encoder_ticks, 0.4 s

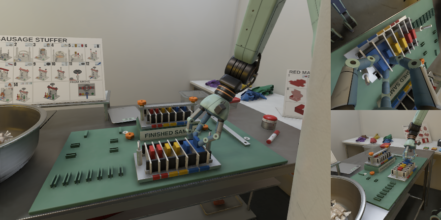R joints 22 14 129 46 50 -83, 336 -6 958, 5 53 -84, 91 32 26, 29, tips 0 -26 146, 15 8 144, -22 12 146. Torso joints 275. Base. Camera -62 267 1225, 86 -36 -35, -38 -92 2
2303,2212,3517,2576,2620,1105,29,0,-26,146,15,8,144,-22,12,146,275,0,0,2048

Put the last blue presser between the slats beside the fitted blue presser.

2302,2227,3520,2587,2607,1088,14,0,-21,145,15,8,144,-17,6,144,275,0,0,2048
